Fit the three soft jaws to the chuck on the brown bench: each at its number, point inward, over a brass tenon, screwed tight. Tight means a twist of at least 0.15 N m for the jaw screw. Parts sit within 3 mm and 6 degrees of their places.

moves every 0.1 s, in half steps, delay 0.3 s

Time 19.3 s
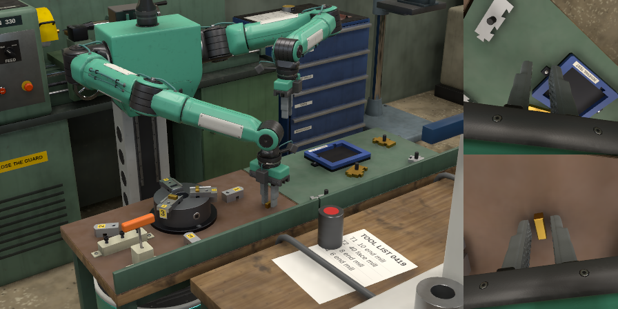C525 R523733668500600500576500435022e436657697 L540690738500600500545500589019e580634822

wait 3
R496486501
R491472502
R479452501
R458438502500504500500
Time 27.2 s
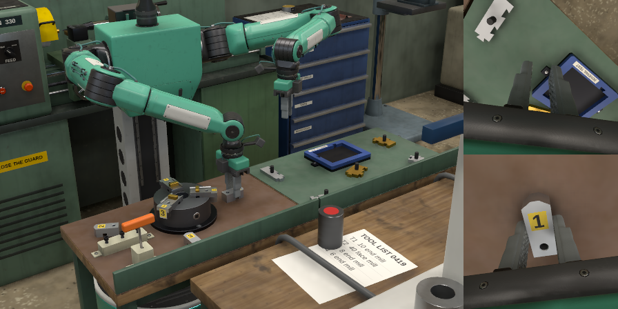C525 R496731683500600500556500417027e408642681 L540690738500600500545500589019e580634822

R424396473500574500500e425424494
R411406470500590500500e414426498
R405434467500598500500e412440499
R403466466500598500500
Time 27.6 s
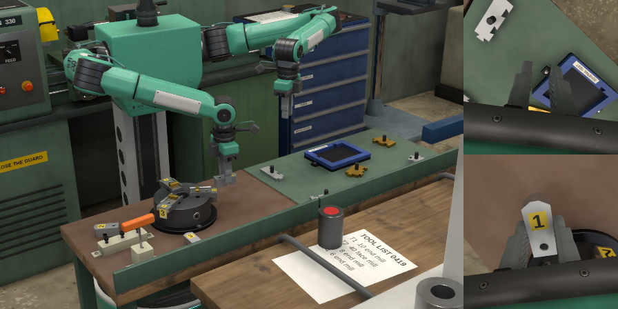C525 R489716680500600500532500405027e401634680 L541690738500600500545500589019e580634822

R406490465502598500500
R410500466502596500500
R420504472500584500500
R435506480500566500500e453488505
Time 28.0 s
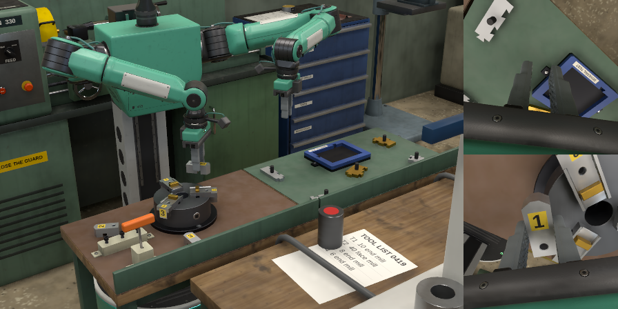C525 R469705673500600500462500407027e382621680 L540690738500600500545500589019e580634822

R460504488500540500500
R481502493500518500500
R494500499500506502500
hold
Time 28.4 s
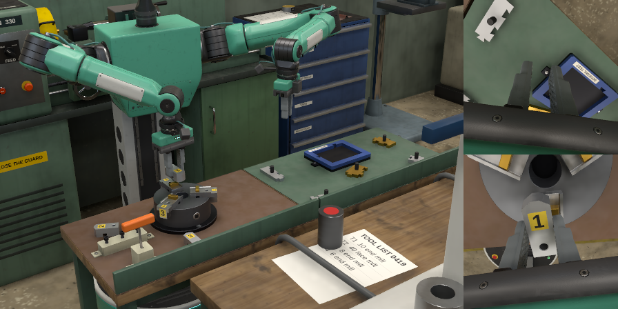C525 R454706667501600500418501443027e367617681 L540690738500600500545500589019e580635822

hold
hold
R497504503
R497512503
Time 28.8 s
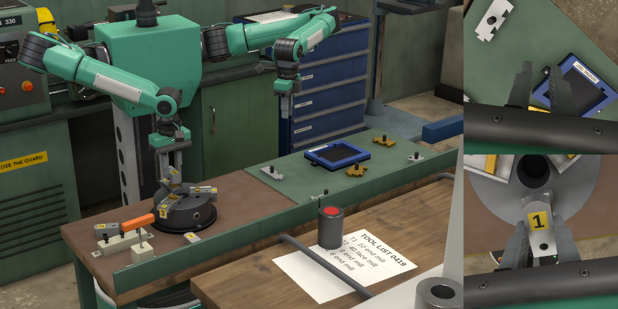C525 R453706666500600500416500445027e367617681 L540690738500600500545500589019e580634822

R498516501
R498514500
R498514501
R496516501
R496516501
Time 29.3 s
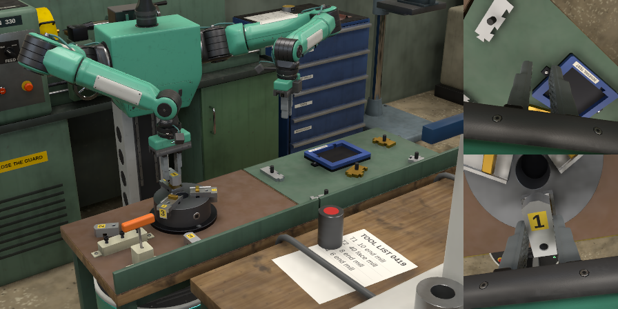C525 R453709666499600500416500445027e367618680 L540690738500600500545500589019e580634822

R496516501
hold
R496516501
hold
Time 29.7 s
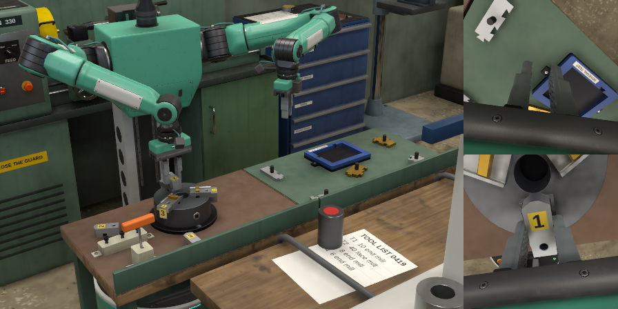C525 R453711666500600500416500445027e367620680 L540690738500600500545500589019e580634822

hold
R498508501
R498500501502500500511
hold
hold
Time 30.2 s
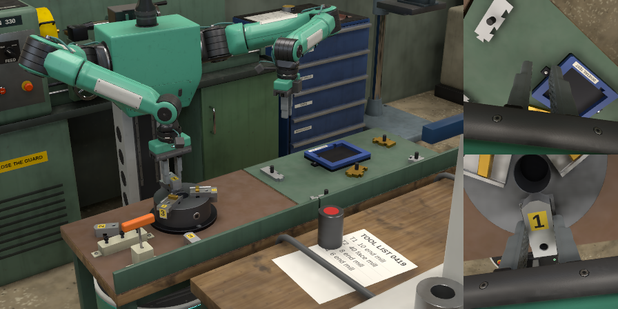C525 R453712666500600499416500445027e367620680 L540690739500600500545500589019e580635822

R499496504
R497492503
R498486501
R498476500
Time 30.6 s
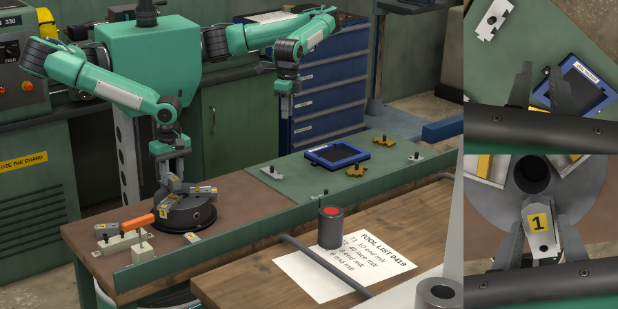C525 R453712666500600500416500445038e367620679 L540690738500600500545500589019e580634822

R501468496
R503466486500500500503
R511476455
R523488421e537516492
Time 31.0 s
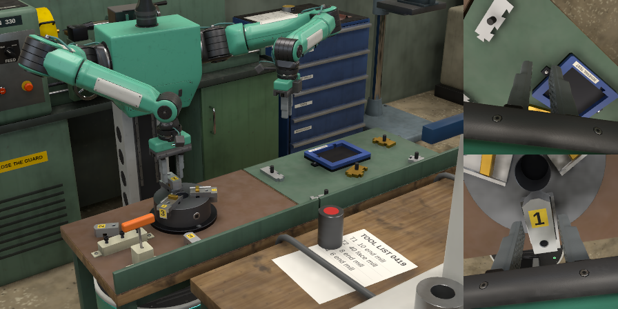C525 R453708666500600500416500445038e367618680 L540690738500600500545500589019e580634822

R532502393
R538510378498502500500
R538530371
R537548373
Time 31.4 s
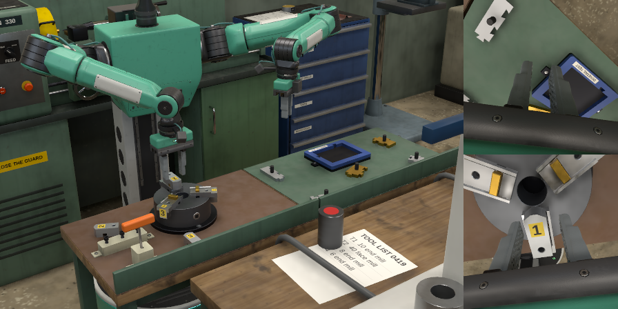C525 R457704654500600500416500445041e373621679 L540690738500600500545500589019e580634822

R534566387
R527570406
R516556442
R506534475
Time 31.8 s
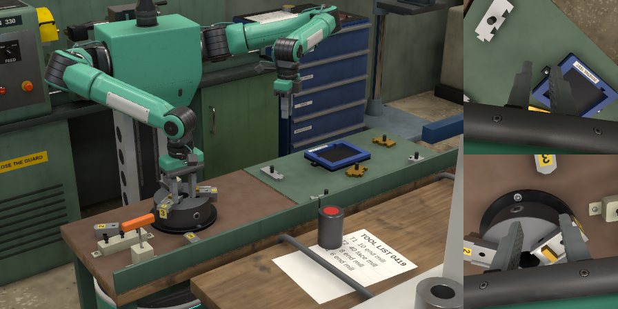C525 R466712627499600501416500446041e392637677 L540690738500600500545500589019e580634822

R499514494
R496504499
hold
hold
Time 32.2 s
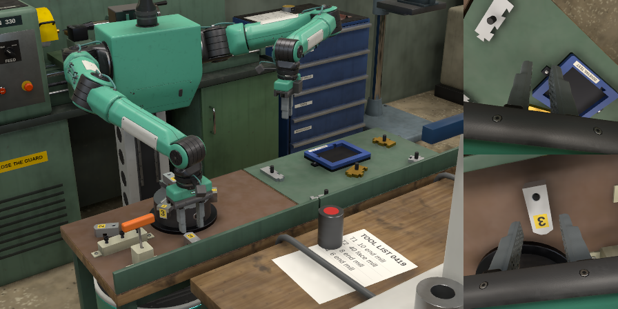C525 R469722616500600500416500446041e401647678 L540690738500600500545500589019e580634822

hold
hold
R499510504
R499524504
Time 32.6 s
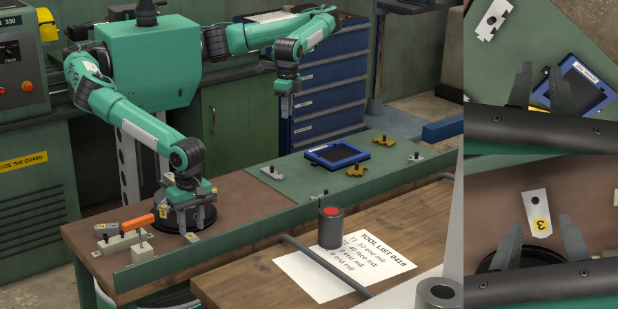C525 R469723616500600500416499446041e401647678 L540690738500600500545500589019e580634822

R499534504
R500530502
R500524502
R497518503
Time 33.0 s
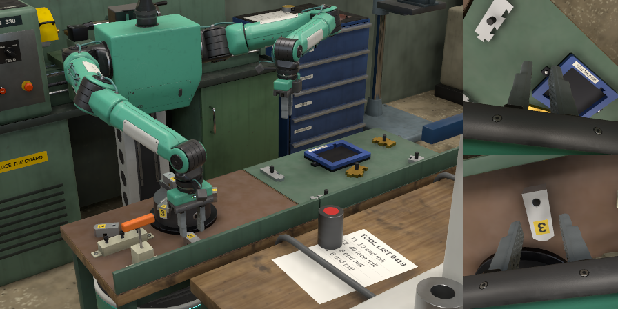C525 R470726616500600500416499446041e402650678 L540690738500600500545500589019e580634822

R498510501500500498500
R496504501
hold
hold
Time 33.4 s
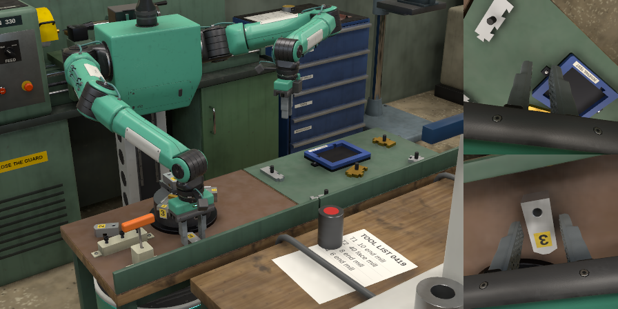C525 R470732617500600500416500446041e403653679 L540690738500600500545500589019e580634822

R497498503500500500460
hold
hold
hold
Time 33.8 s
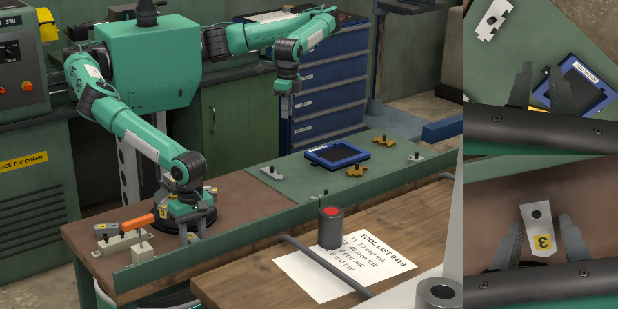C525 R470732616500600500416500446041e403653679 L540690738500600500545500589019e580634822

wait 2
R498480501
R495456505500502500500
R490422514500512500500
R482398531500528500500e460422496
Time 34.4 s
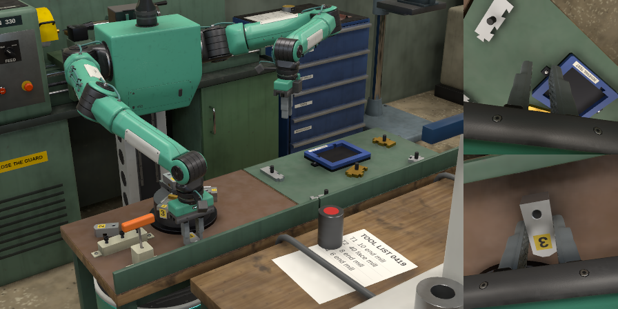C525 R470731616500600500416500446027e403653679 L540690738500600500545500589019e580634822

R468394556500556500500e435402497
R454406577502580500500e419398503
R447438590502594499500
R447472592502596500500
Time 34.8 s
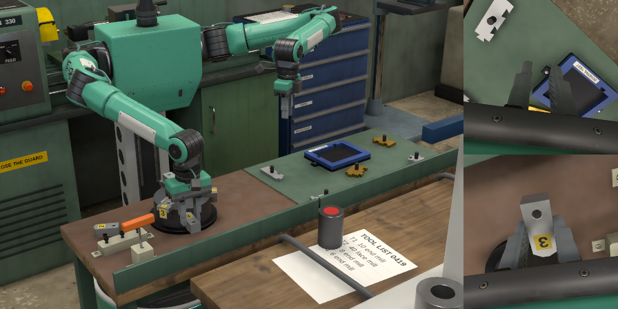C525 R468716620500600499409500459027e397642678 L540690738500600500545500589019e580634822

R455498582502582500500e439470504
R466506562502564500500e455494499
R479508534502538500500
R490504514502516500500
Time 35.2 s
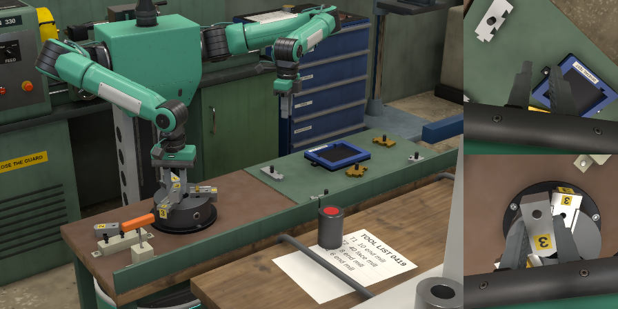C525 R458705639500600499403500523027e379622679 L540690738500600500545500589019e580634822

hold
hold
hold
R499504504
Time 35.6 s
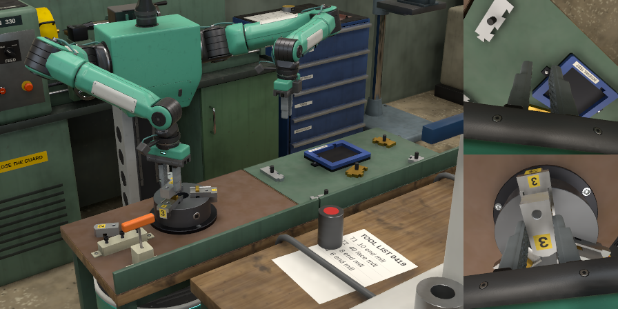C525 R454707645500600500411500545027e372621679 L540690738500600500545500589019e580634822

R500512502
R498516501
R498514501
R498514501
R498514501
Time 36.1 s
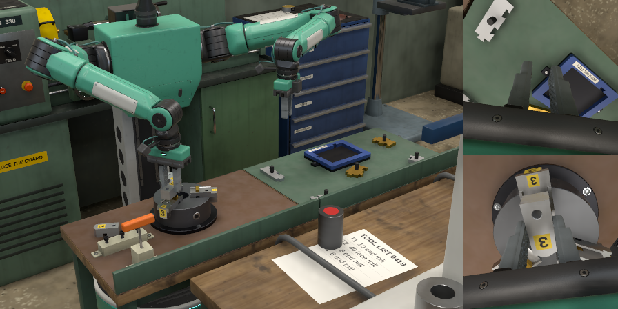C525 R454709645500600500411500545027e372622679 L540690738500600500545500589019e580634822

R496516501
R495516503
R493516502500500500500
hold
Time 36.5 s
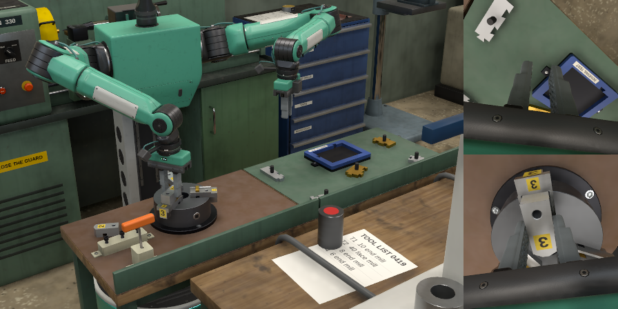C525 R454712645500600500411500545027e373623678 L540690738500600500545500589019e580634822

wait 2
R496508501
R498500501500500500511
hold
R498498501
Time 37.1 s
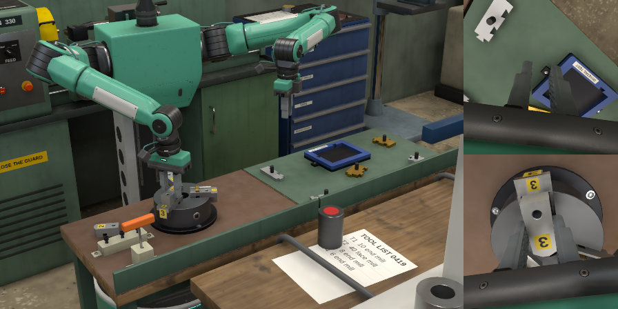C525 R454712645500600500411500545027e373623678 L540690738500600500545500589019e580634822

hold
R497492503
R498478501
R498464501500498500500
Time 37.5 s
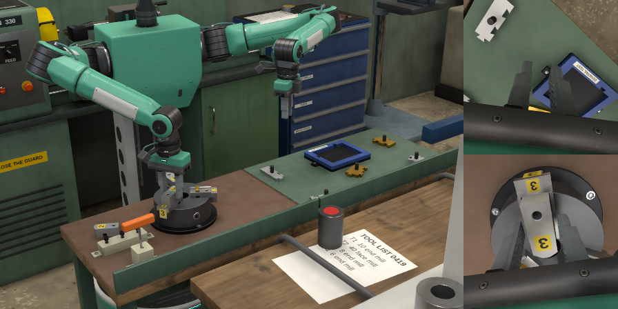C525 R454712645500600500411500545038e372623678 L540690738500600500545500589019e580634822

R496464501500496500500
R490474500500488500503
R472486495500464500500
R452494493500438500500
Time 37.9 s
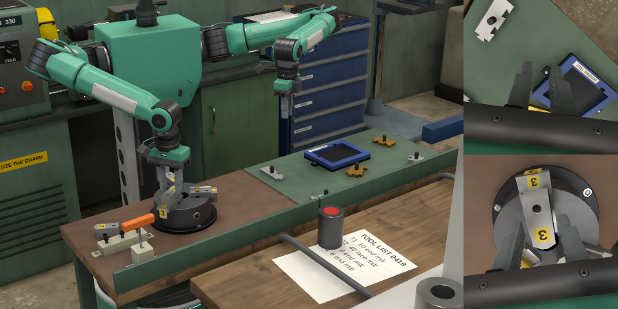C525 R454706645500600500410500544038e371621679 L540690738500600500545500589019e580634822

R433500488500416500500e445512499
R423502485500402500500
R421508485498396500500
R421520485498394500500
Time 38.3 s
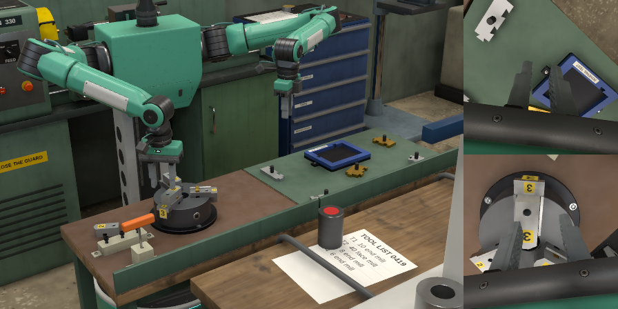C525 R445705643500600500400500504041e363622679 L540690738500600500545500589019e580634822

R419532485500392500500
R419538485500392500500e441536504
R421544485500394500500e447536506
R425544486498398501500e453532507
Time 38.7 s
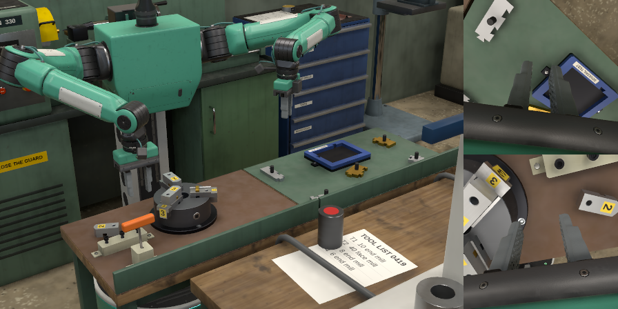C525 R431708640500600500419500442041e351626679 L540690738500600500545500589019e580634822

R431544487498406501500
R445538491500424500500
R466530494500452500500
R484518498500476500500
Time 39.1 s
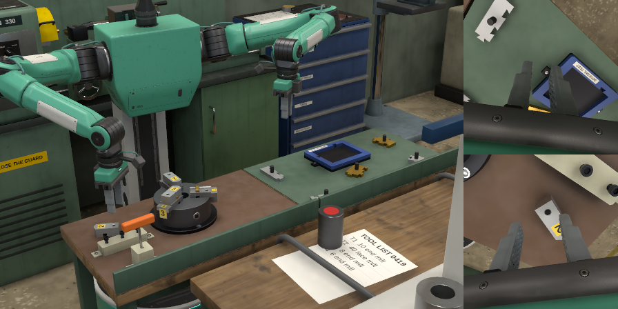C525 R413718636500600500489500401041e336635681 L540690738500600500545500589019e580634822

R496508501
hold
hold
hold
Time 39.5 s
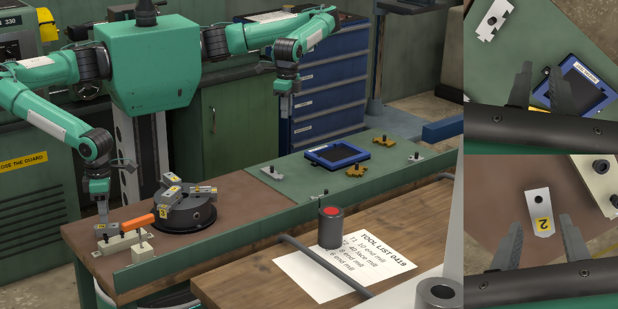C525 R409723635500600500512500401041e333638682 L540690738500600500545500589019e580634822

hold
hold
R501498502
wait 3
R500512502
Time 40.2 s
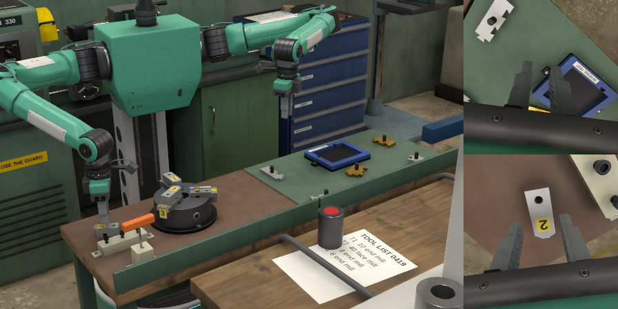C525 R409723635500600500512500401041e333638682 L540690738500600500545500589019e580634822

R502524500
R502530500
R500528500
R498524501
R500516502
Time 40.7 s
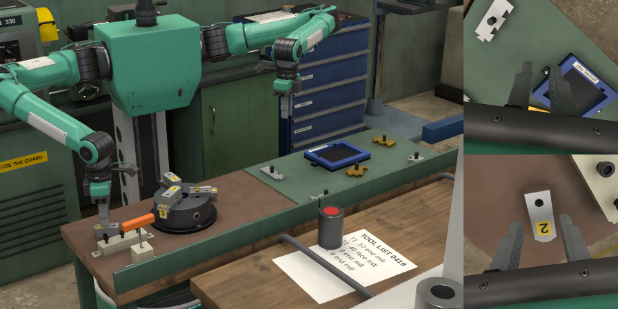C525 R409726635500600500512500401041e333640681 L540690738500600500545500589019e580634822

R500508502
R500504502
hold
hold
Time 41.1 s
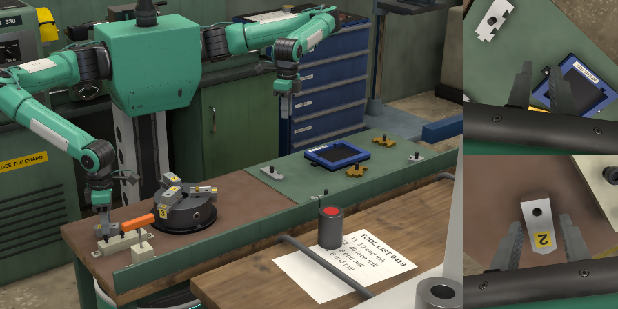C525 R409731635500600500512500401041e334642681 L540690738500600500545500589019e580634822

R500498502500500500460
hold
hold
hold
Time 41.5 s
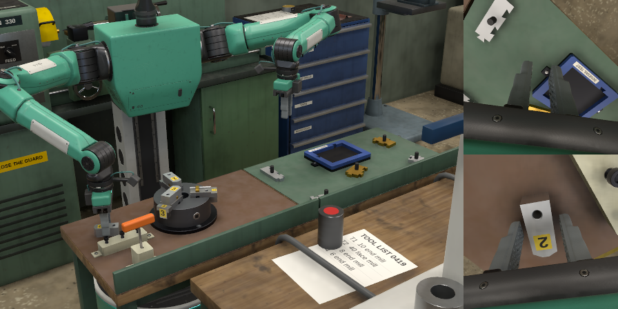C525 R409732635500600500512500401041e335642681 L540690738500600500545500589019e580634822

hold
hold
R500478502
R505456505e501480502
R528422513498502500500e514460501
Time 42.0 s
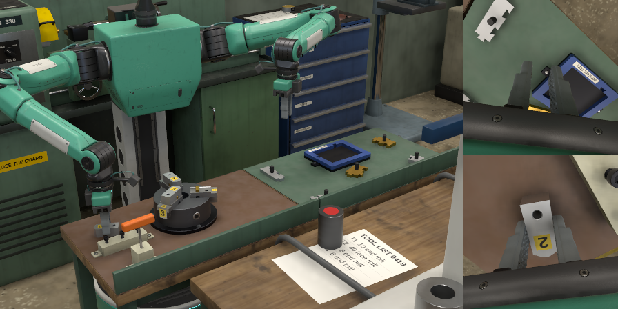C525 R410732635500600500512500401027e335642681 L540690738500600500545500589019e580634822

R554398521
R587386531500502500500
R611396542502502500500
R625426545500504500500
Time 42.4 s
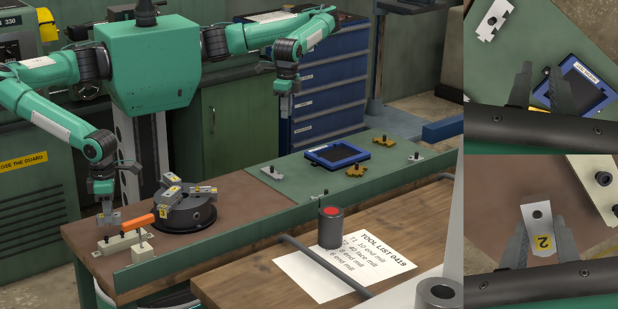C525 R415718637500600500511499401027e336635681 L540690738500600500545500589019e580634822

R627458545500504500500e605474484
R625482545500504500500e610482488
R623492544e613488493
R619498543500504498500
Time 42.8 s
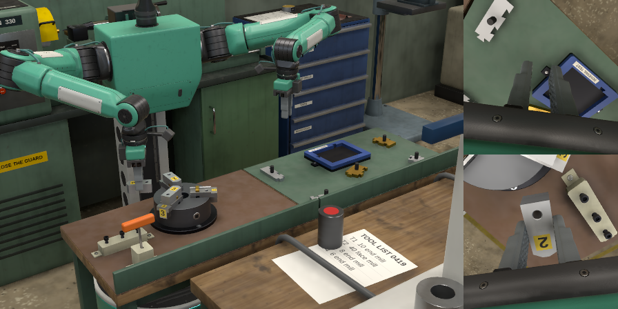C525 R440702645500600500509500400027e354627678 L540690738500600500545500589019e580634822

R610500539
R583510531
R553518521498502500500
R522522510
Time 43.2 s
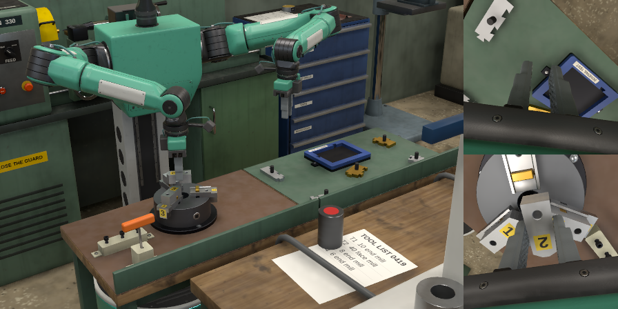C525 R466702654500600500506500400027e377626678 L540690738500600500545500589019e580634822

R503520503
R496512501
R496502501
hold
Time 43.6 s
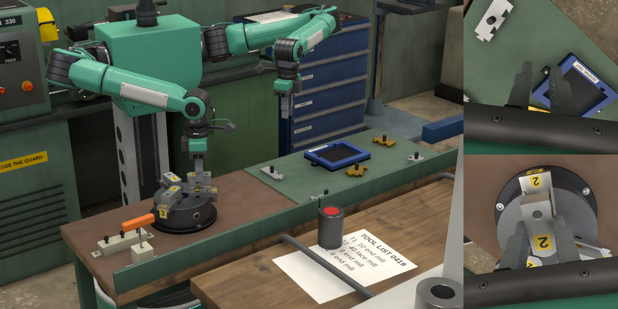C525 R473706657500600500505500400027e384629678 L540690738500600500545500589019e580634822

hold
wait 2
R494498499
hold
hold
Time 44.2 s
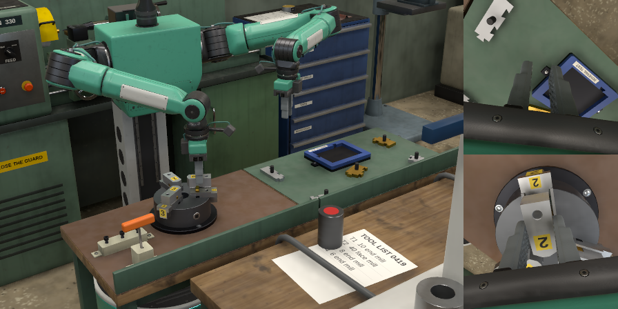C525 R473707657500600500505500400027e384629678 L540690738500600500545500589019e580634822

hold
R497504503
R497510503
R496514501
R496514501
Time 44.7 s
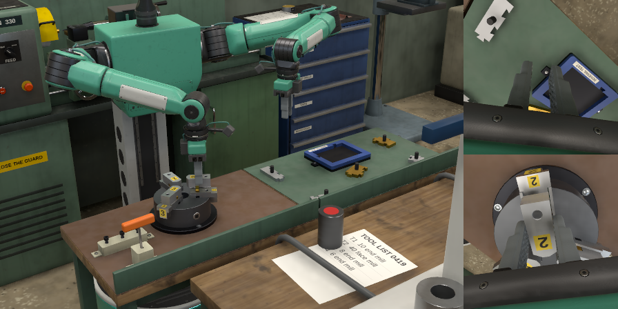C525 R473707657500600500505500400027e384629677 L540690738500600500545500589019e580634822

R496514501
R496516501
R496516501
R494514501
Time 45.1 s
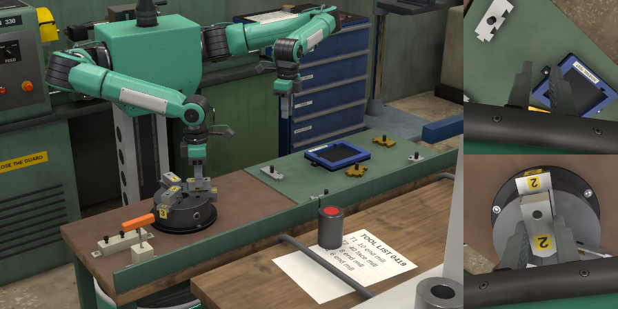C525 R473710657500600500506500400027e384631677 L540690738500600500545500589019e580634822

R494516501
hold
hold
R496508501
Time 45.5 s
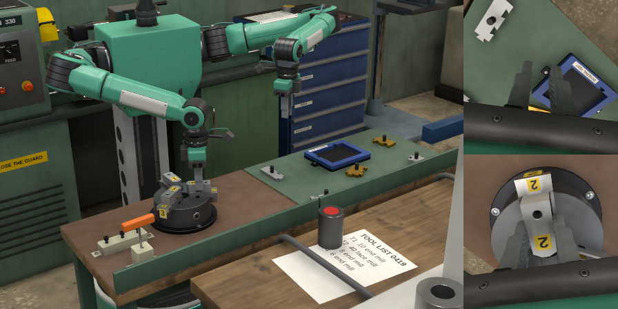C525 R473712657500600500505500400027e384632677 L540690739500600500545500589019e580634822

R498500501500500500511
hold
R498496501
hold
R497492503
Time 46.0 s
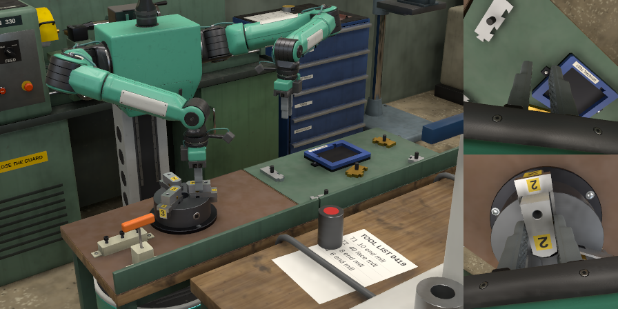C525 R473712657500600500505500400038e384632677 L540690738500600500545500589019e580634822

R498478501
R496464499500498500500
R489462495500492500500e497482503
R477474486500480500488
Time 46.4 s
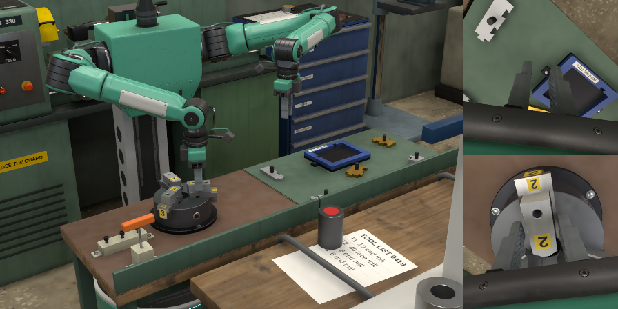C525 R472711657500600500505500400038e383631677 L540690738500600500545500589019e580634822

R451486465500452500500
R426496447500426500500
R405500432500408500500
R398500428500400500500e429522495
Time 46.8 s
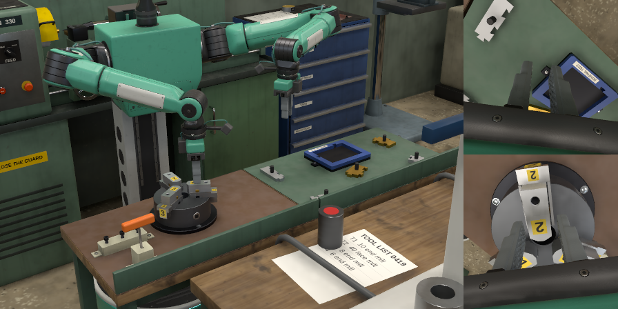C525 R471705655500600500512500401027e381628677 L540690738500600500545500589019e580634822

R395500425498396500500e431522498
R399504426498396500500e438526499
R409532435500408500500e451538498
R426558447500424502500e470542497
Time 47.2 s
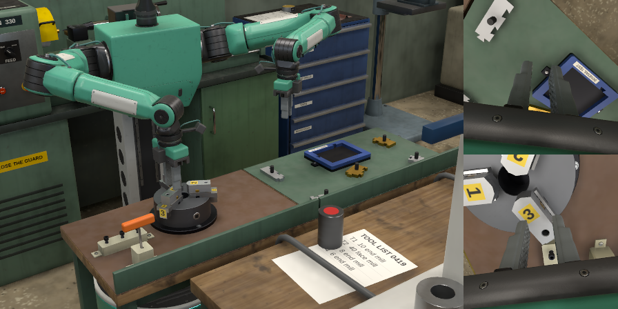C525 R453705642500600500568500426026e367632676 L540690738500600500545500589019e580634822

R454564468500452502500
R479552485500476500500
R495528497
R500508502
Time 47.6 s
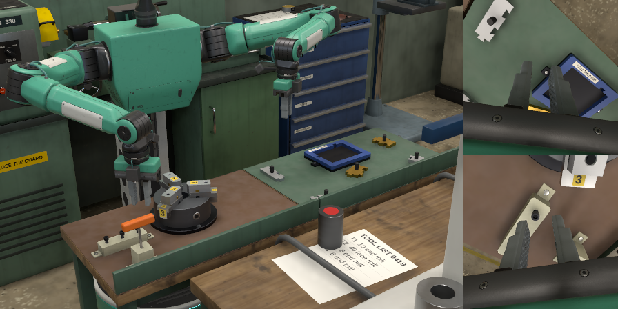C525 R433713627500600500599500488026e354641675 L540690738500600500545500589019e580634822

R499498504
hold
hold
hold
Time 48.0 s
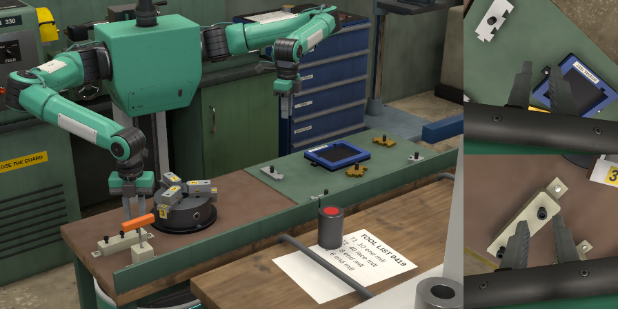C525 R432718626500600501600500494026e354643675 L540690738500600500545500589019e580634822

R500498502
R501498502
hold
hold
hold
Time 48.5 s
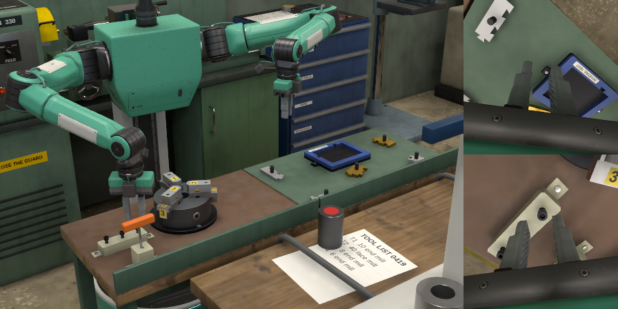C525 R432718626500600500600500494026e354643675 L540690738500600500545500589019e580634822

R500510502
R501520502
R501526502
R500524500
R500518502498500500500
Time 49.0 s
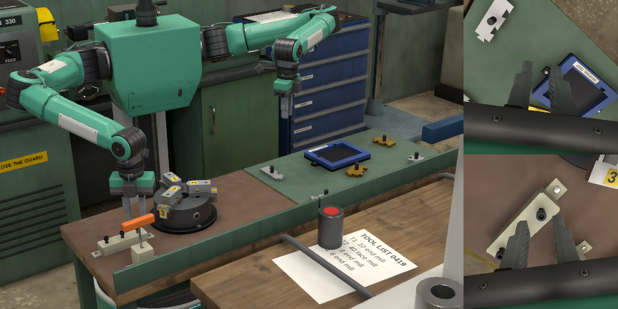C525 R432720626500600501600500494026e355644675 L540690738500600500545500589019e580634822

R500514502
R498508501
R498504501
hold
